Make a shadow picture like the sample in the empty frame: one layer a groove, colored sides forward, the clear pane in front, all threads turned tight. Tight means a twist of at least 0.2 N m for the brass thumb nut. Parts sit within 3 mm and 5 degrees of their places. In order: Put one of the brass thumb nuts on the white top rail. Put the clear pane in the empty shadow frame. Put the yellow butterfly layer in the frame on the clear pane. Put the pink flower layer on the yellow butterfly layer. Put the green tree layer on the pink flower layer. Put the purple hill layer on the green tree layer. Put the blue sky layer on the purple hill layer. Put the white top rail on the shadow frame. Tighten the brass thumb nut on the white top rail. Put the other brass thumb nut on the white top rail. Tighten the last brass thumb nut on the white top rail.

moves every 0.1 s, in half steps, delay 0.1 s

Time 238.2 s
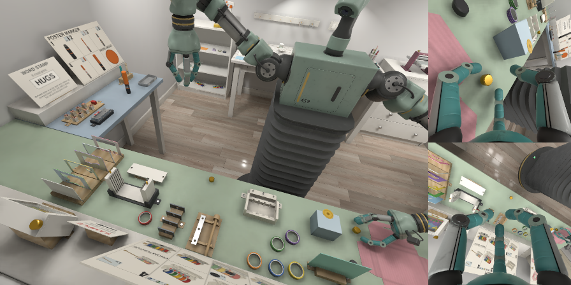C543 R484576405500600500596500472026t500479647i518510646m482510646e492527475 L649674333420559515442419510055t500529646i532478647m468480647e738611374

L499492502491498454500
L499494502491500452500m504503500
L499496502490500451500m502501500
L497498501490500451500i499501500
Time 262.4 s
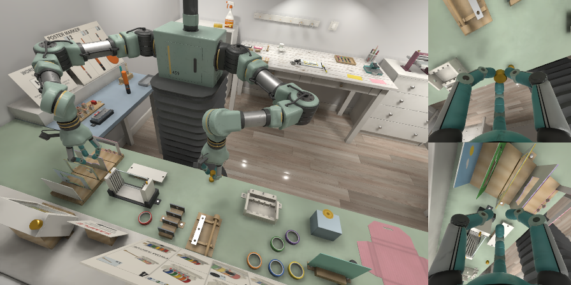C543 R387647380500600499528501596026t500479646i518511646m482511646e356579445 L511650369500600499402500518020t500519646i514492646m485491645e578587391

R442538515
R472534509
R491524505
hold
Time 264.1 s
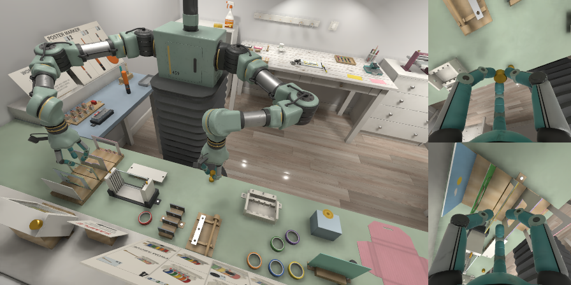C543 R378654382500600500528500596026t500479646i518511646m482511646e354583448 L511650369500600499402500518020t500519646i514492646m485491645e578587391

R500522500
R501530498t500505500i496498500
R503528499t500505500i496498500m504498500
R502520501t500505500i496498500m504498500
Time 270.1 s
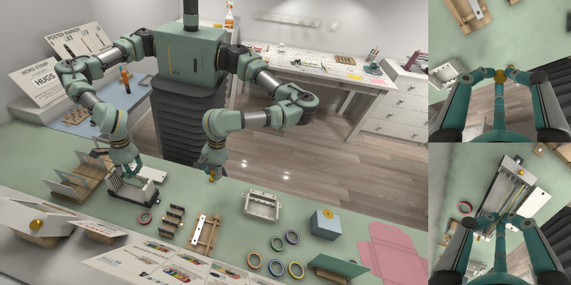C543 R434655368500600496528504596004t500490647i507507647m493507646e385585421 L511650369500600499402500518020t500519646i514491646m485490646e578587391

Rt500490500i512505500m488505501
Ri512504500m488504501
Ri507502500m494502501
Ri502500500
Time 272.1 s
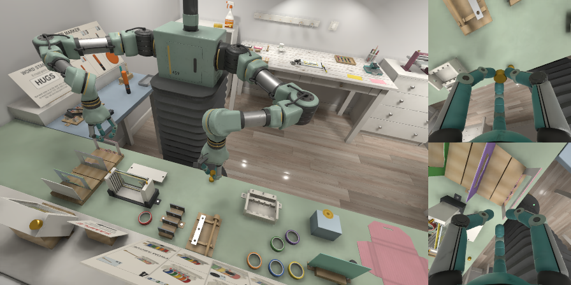C543 R393648414500600499528501596026t500479646i518510646m482511647e344580466 L511650369500600499402500518020t500519646i514491646m485490645e578587391

R479536530
R492526512
hold
hold
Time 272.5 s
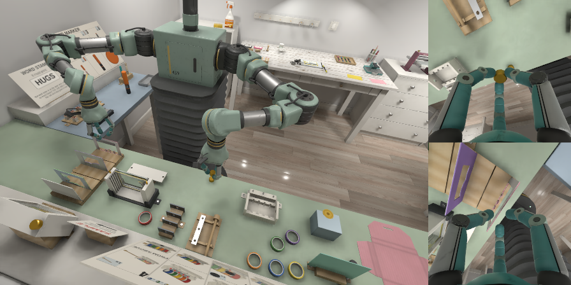C543 R389653419500600500528500596026t500479646i518510646m482511647e342582470 L511650369500600499402500518020t500519646i514491646m485490645e578587391

R501500503
hold
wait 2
R501510503t500504500i497498500m503498500
R501522503501502498500i496498500m504497500
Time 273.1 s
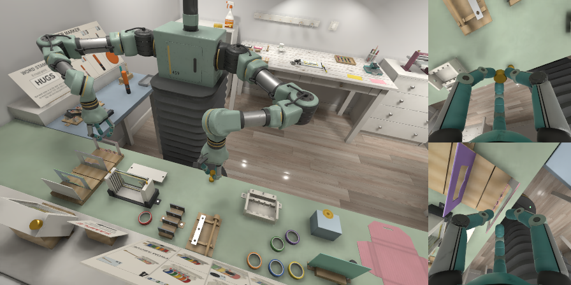C543 R389654419500600500528500596026t500480646i518510646m482511647e342583470 L511650369500600499402500518020t500519646i514491646m485490645e578587391

R500530504t500504500
R500528504t500505500i496498500m504497500
R502520505500500500500i496498500m504498500
Rt500504500i496498500m504498500
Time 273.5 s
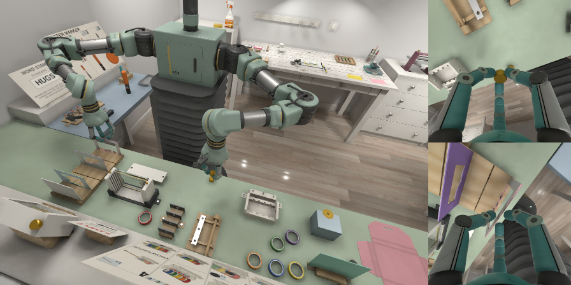C543 R389659419501600500529499596015t500485646i514508646m486508647e342585470 L511650369500600499402500518020t500519646i514491646m485490645e578587391

Rt500505500i496498500m505498500
Ri496498500m505498500
Rt500505500i496498500m505497500
Rt500499500i496497500m505497500
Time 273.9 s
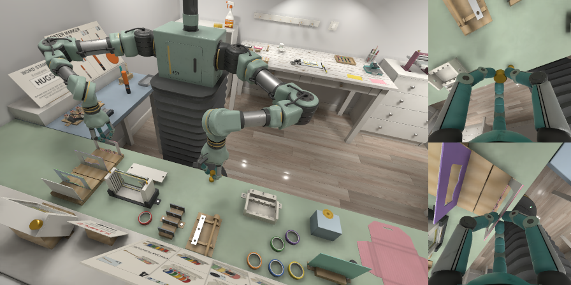C543 R389660419500600500529500596006t500490647i510506647m491506647e342586470 L511650369500600499402500518020t500519646i514491646m485490645e578587391

Rt500499500i500499500m505496500
R499494502t500510495i489493493m512492492 Lt501491496i491507495
R499476502t500521488i478487483m522486481
R499450502t500527482i470483473m529482471
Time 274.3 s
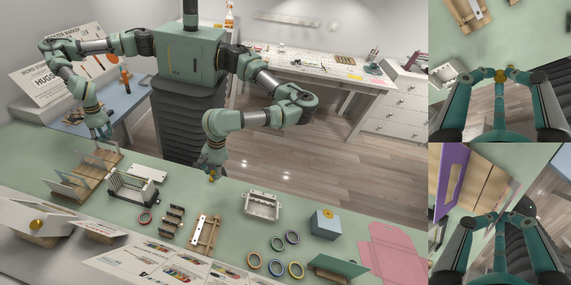C543 R389659419500600500529500596000t500490647i507504646m495504647e342585470 L511650369500600499402500518020t500519646i514491646m485490645e578587391

R502418501i472483475
R502392501m528482474
R502378501
R501374503
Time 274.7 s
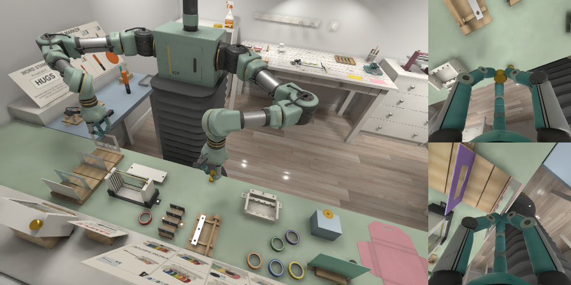C543 R389647419500600500529500596000t500492646i506504645m496504646e342578471 L511650369500600499402500518020t500519646i515492646m485490645e578587391

R501386503
R501404503
R501438503
R501466503
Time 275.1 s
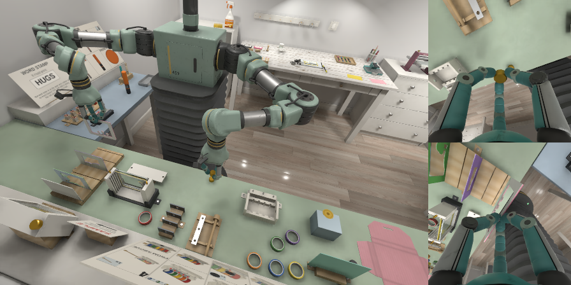C543 R389629419500600500529500596000t500492646i506504645m496504646e342570472 L511650369500600499402500518020t500519646i515492646m485490645e578587391

hold
hold
hold
R513498486
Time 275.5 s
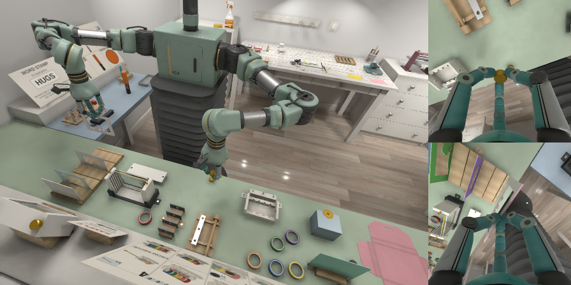C543 R389627419500600500529500596000t500492646i506504645m496504646e342569472 L511650369500600499402500518020t500519646i515492646m485490645e578587391

R528498469
R548498443
R566496425
R578496408
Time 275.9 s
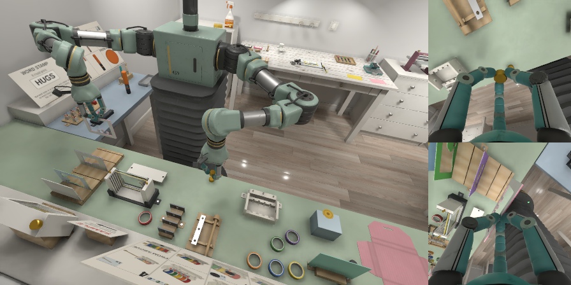C543 R394627412500600501529499596000t500492646i506504645m496504646e346569463 L511650369500600499402500518020t500519646i515492646m485490645e578587391

R585496403
R586496399
R586496399498502499500
R586496399
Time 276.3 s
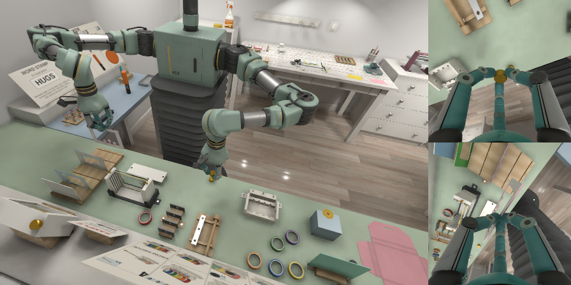C543 R408627395500600501529499596000t500492646i506504645m496504646e358568445 L511650369500600499402500518020t500519646i515492646m485490645e578587391

R586496399
R586496399
R586498399
R582502404
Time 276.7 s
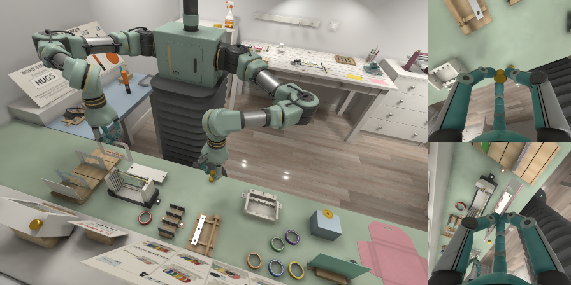C543 R422626379501600501530499595000t500492646i506504645m496504646e373568430 L511650369500600499402500518020t500519646i515492646m485490645e578587391

R576510412
R554524437498502499500
R533534462
R514536484
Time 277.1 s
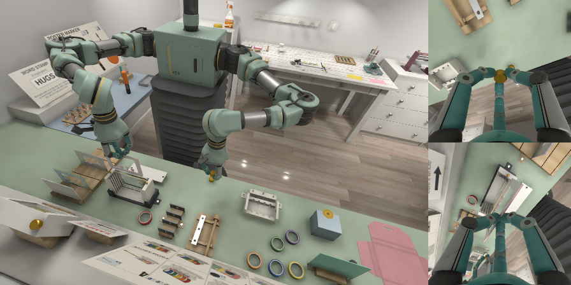C543 R432630366501600501530499595000t500492646i506504645m496504646e387570421 L511650369500600500402500518020t500519646i515492646m485490645e578587391

R503532497
R499532502
R498536504
R500550504 Lt501491497i491505496
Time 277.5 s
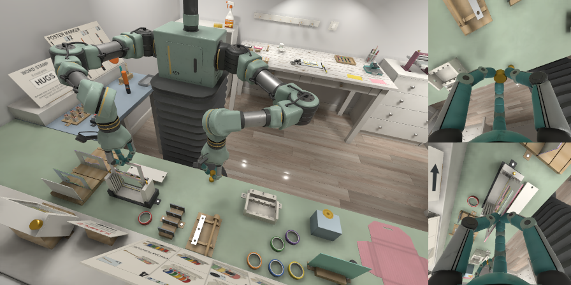C543 R433636366501600500531499595000t500492646i506504645m496504646e387574420 L511650369500600499402500518020t500519646i515492646m485490645e578587391

R499562502
R499570502
R498572504
R498564504
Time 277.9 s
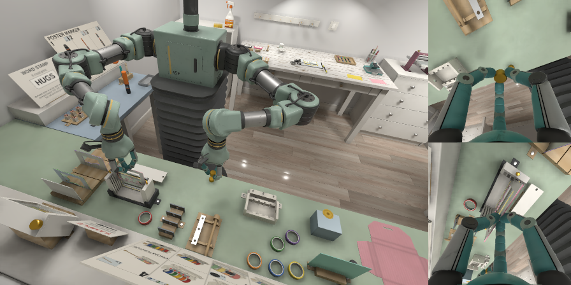C543 R433646365501600501531499595000t500492646i506504645m496504646e387580420 L511650369500600499402500518020t500519646i514492647m485491645e578587391

R498554504
R498538504t500524484
R499522502
R499510502
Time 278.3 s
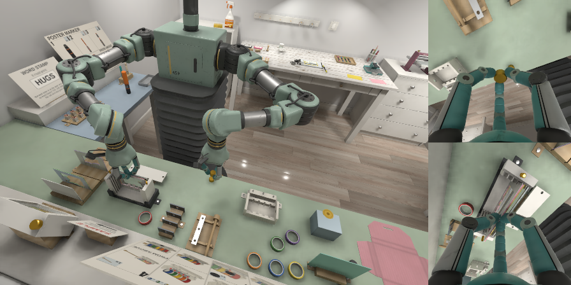C543 R433654366501600500531499595000t500492646i506504645m496504646e388585419 L511650369500600499402500518020t500519646i514491647m485491645e578587391

hold
Rm527482474
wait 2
Rt500513493i485491490m515490489
Rt500499500i499500500m501500500
Rt500498500i501501500m499501500
Rt500497500i502501500m498501500 Lt501490496i492506496m510507495
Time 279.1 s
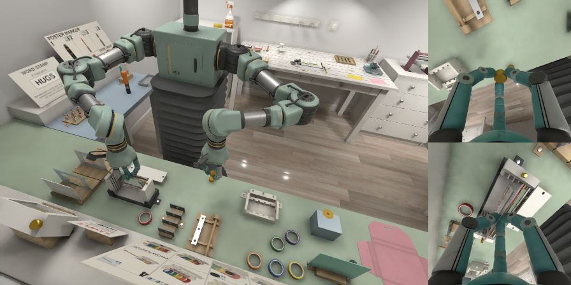C543 R433655365501600500531499595001t500491646i507505646m495505646e388586419 L511650369500600499402500518020t500519646i514491647m485491645e578587391

Rt500497499i503501499m497501499
Rt500492500i507503500m491504500
Rt500491501i510504501m487505500
Ri511505501m486505500
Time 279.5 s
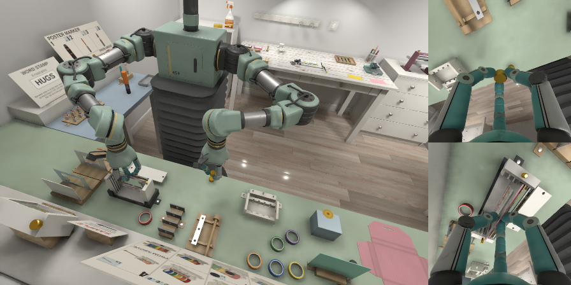C543 R433655365501600500531499595011t500485646i511508645m490508646e388586419 L511650369500600500402500518020t500519646i515492647m485490645e578587391

Ri507503501m492503500
Rt500498500i502501500m498500500
R497486505m501499501
R496464505
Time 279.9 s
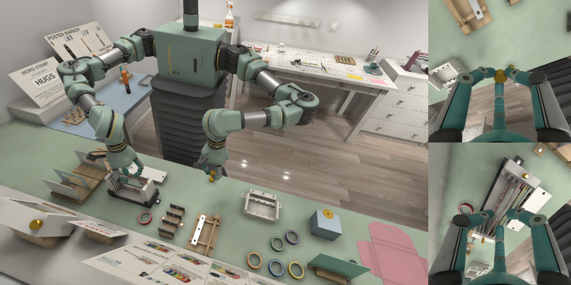C543 R433655365501600500531499595027t500480647i519511646m480511646e388586419 L511650369500600499402500518020t500519646i515492647m485490645e578587391

R471450504
R432452508
R393466512500498500500
R365480515
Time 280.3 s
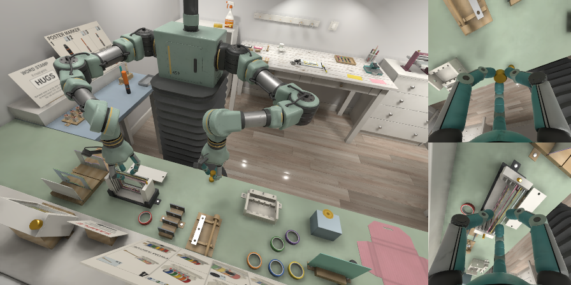C543 R427648366501600500531500595027t500479647i519511646m481511647e382581422 L511650369500600500402500518020t500519646i515492647m485490645e578587391

R355490514
R350496514
R348498514499498502500
R350498514
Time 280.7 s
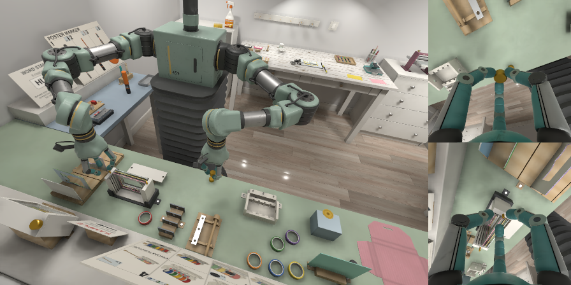C543 R404647367501600500530499595026t500479647i519511646m481511647e370579431 L511650369500600499402500518020t500519646i515492647m485490645e578587391

R355502514
R361512515
R386524513
R425536509
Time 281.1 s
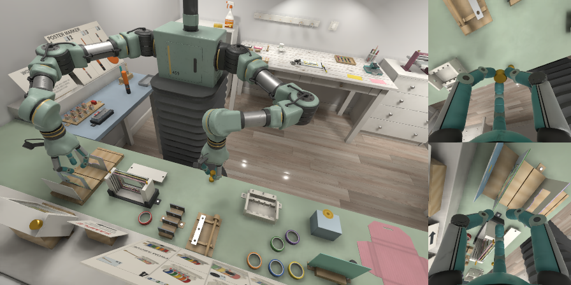C543 R381648369501600500529500596026t500479647i519511646m481511647e362579438 L511650369500600499402500518020t500519646i515492647m485490645e578587391

R462536507
R485526504
R497514503
hold
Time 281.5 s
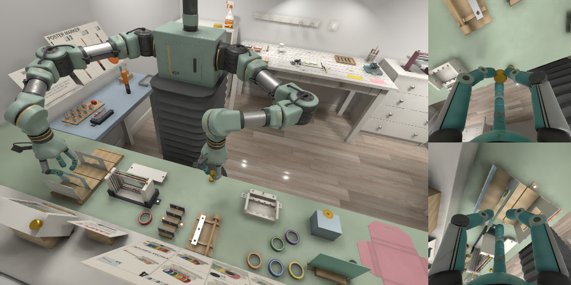C543 R374654370501600500529500596026t500479647i519511646m481510647e362582439 L511650369500600499402500518020t500519646i515492647m485490645e578587391

hold
hold
R501510503t500504500i497498501m504498500
R501520503t500505500m505497500
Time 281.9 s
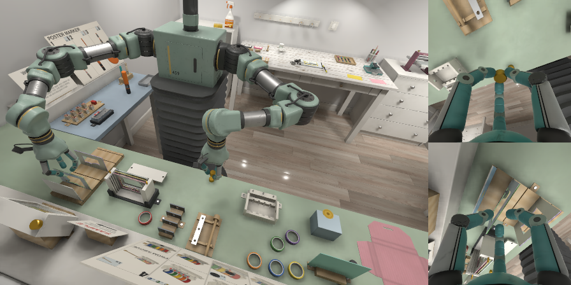C543 R374654370500600500529500596025t500480647i518511646m482510647e362583439 L511650369500600499402500518020t500519646i515492647m485490645e578587391

R503528503t500505500i496498500m505497500
R503528503499500502500t500505500i495497500m505497500
R503520503t500505500i495497500m505497500
R500510504t500505500i495497500m505497500
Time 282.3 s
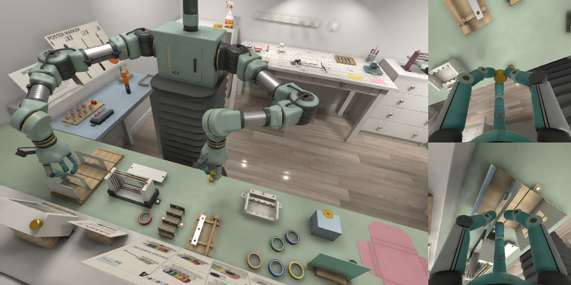C543 R374659370500600500529500596013t500486647i513508647m488507647e362586438 L511650369500600499402500518020t500519646i515492647m485490645e578587391

Rt500505500i495497499m505497499
R498498504500500500500t500505500i495497499m506497499
Rt500501500i495497500m506497499
Rt500499500i500499500
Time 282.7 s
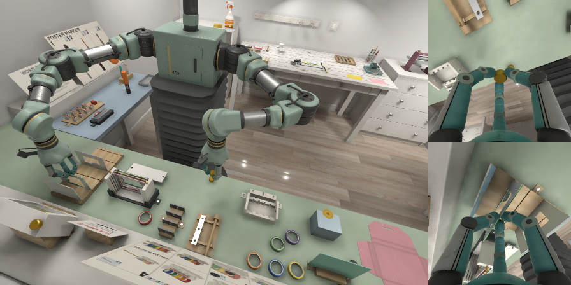C543 R374660370500600500529500596004t500490647i509505647m493505647e362586438 L511650369500600499402500518020t500519646i515492647m485490645e578587391

R501498503t500510494i489493492m511492492
R501494503t500521487i478487482m521486482
R501476503t500528482i471483474m528482473
R501448503t500526483
R501416503m527483474
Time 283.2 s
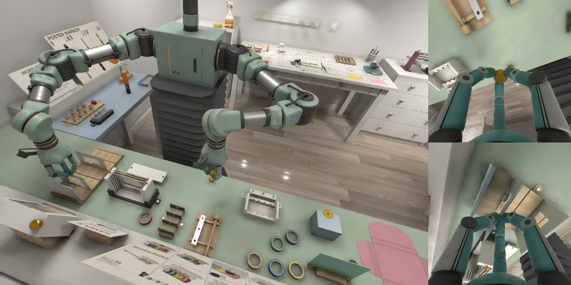C543 R374658370500600500529500596000t500492646i506504645m496504645e362584439 L511650369500600500402500518020t500519646i515492647m485490645e578587391

R501392503t500524484
R501378503
R501374503
R501386503
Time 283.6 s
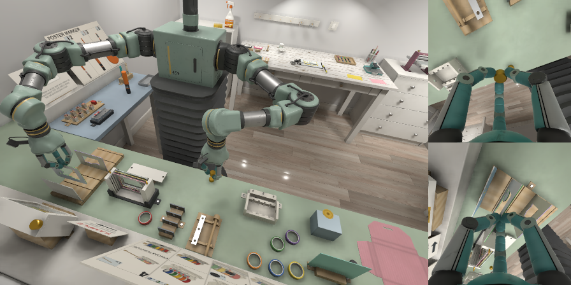C543 R374642370500600500529500596000t500492646i506504645m496504645e361574440 L511650369500600499402500518020t500519646i515492647m485490645e578587391

R501404503
R501438503
R501466503
hold
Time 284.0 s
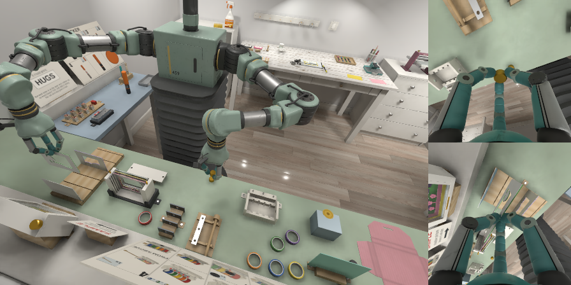C543 R374628370500600500529500596000t500492646i506504645m496504645e362567440 L511650369500600499402500518020t500519646i515492647m485490645e578587391

hold
hold
R521496503
R542496500
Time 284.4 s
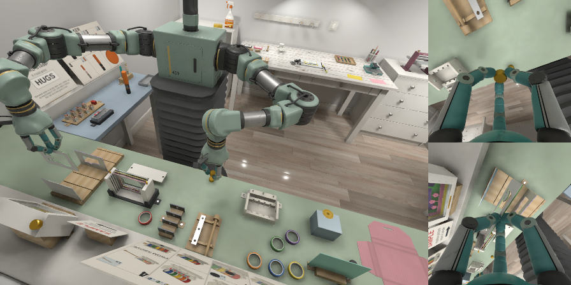C543 R374627370500600500529500596000t500492646i506504645m496504645e362566440 L511650369500600499402500518020t500519646i515492647m485490645e578587391

R575496495
R601496492
R620496489
R630496490499502502500
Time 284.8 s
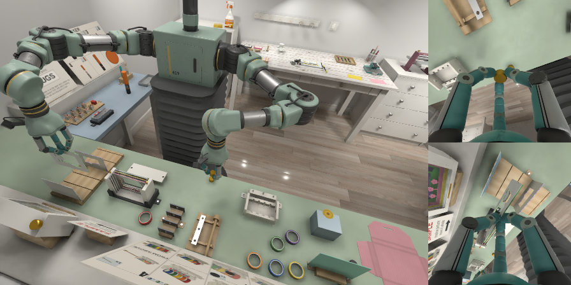C543 R388627368500600500529500596000t500492646i506504645m496504645e366566436 L511650369500600499402500518020t500519646i515492647m485490645e578587391

R633496489
R635496490
R635496490
R635498490e575514447
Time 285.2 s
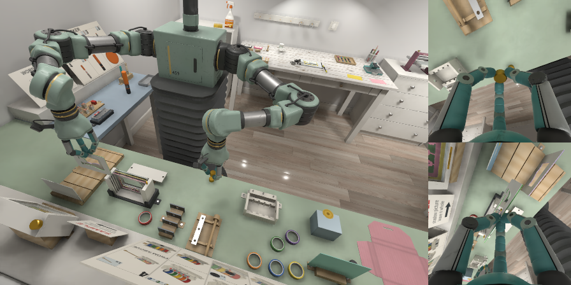C543 R410626366499600500530501595000t500492646i506504645m496504645e376566428 L511650369500600499402500518020t500519646i515492647m485490645e578587391

R630504490
R619510491498502499500
R587522494
R552534498 Lt501490495i492505496m509508495
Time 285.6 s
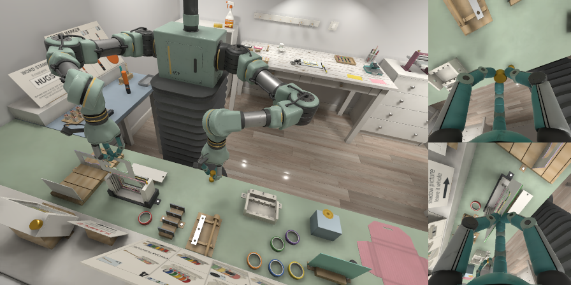C543 R430628364499600499530501595000t500492646i506504645m496504645e387568421 L511650369500600499402500518020t500519646i515492647m485490645e578587391

R522536501
R507534503
R500532504
R498536504
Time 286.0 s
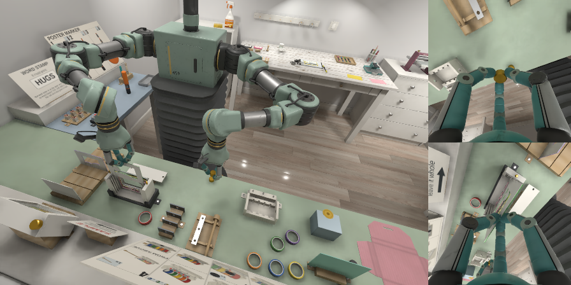C543 R432634364499600499531501595000t500492646i506504645m496504645e389572419 L511650369500600499402500518020t500519646i514491647m485491646e578587391

R498548504
R498562504
R498572504
R498574504
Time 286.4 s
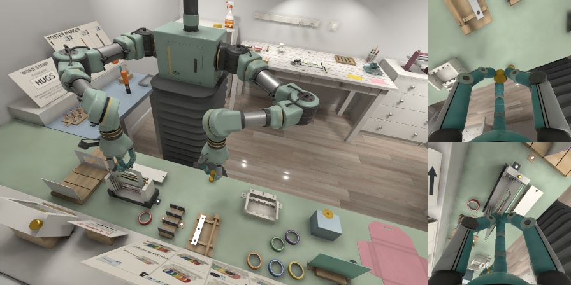C543 R432643364499600499531501595000t500492646i506504645m496504645e389578419 L511650369500600499402500518020t500519646i514491647m485491646e578587391

R498564504
R498552504
R498536504
R498522504
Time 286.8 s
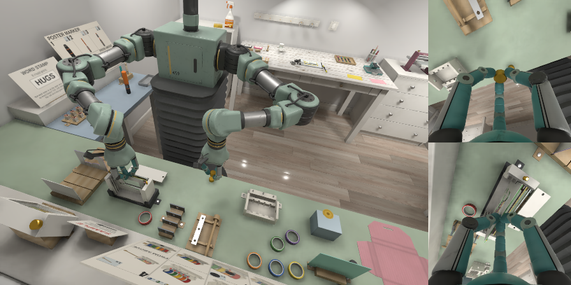C543 R432653364499600499531501595000t500492646i506504645m496504645e389584419 L511650369500600500402500518020t500519646i514491647m485491646e578587391

hold
hold
hold
hold
hold
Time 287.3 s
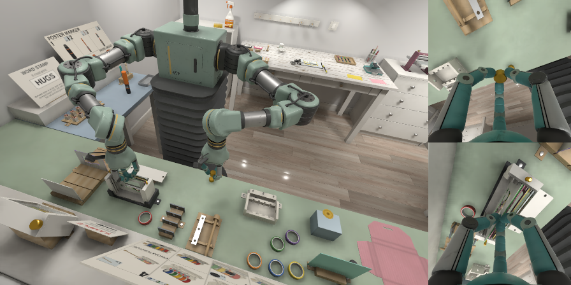C543 R432655364499600499531501595000t500492646i506504645m496504645e389585419 L511650369500600499402500518020t500519646i514491647m485491646e578587391

hold
hold
R497498503
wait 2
Rt500513493i485491490m515490489
R498496504t500499500i499500500m501500500
Rt500498500i501501500m499501500
Rt500497500i502501500m498501500
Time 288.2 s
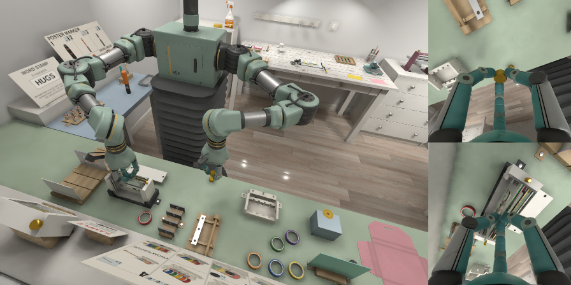C543 R432655364499600499531501595002t500490646i507506646m495506646e389585419 L511650369500600499402500518020t500519646i514491647m485491646e578587391

Rt500497499i503501499m497501499
Rt500492500i507503500m492504500
Rt500491500i508504500m488505500
Ri508504501
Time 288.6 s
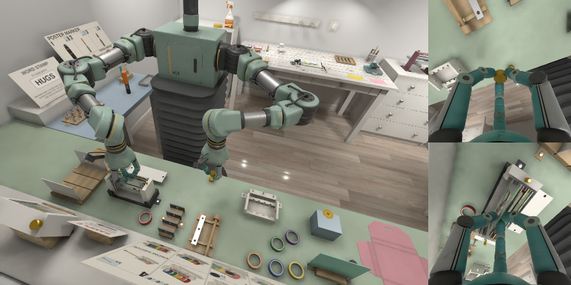C543 R432655364499600499531501595015t500483646i513508645m488509646e389585419 L511650369500600500402500518020t500519646i514491647m485491646e578587391

hold
Rt500498501i503501501m497500501
R498486504
R496464505
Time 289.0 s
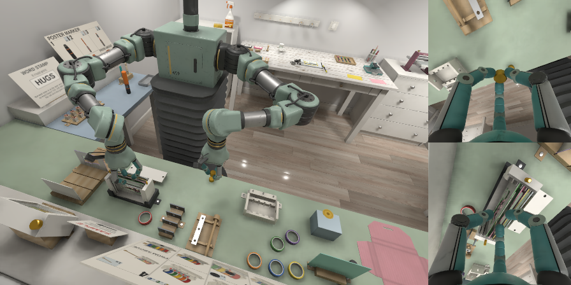C543 R432654364499600499531501595026t500479647i518510646m481511647e389585419 L511650369500600499402500518020t500519646i514491647m485491646e578587391

R476450518
R442452539
R408466561500498500500
R384480574
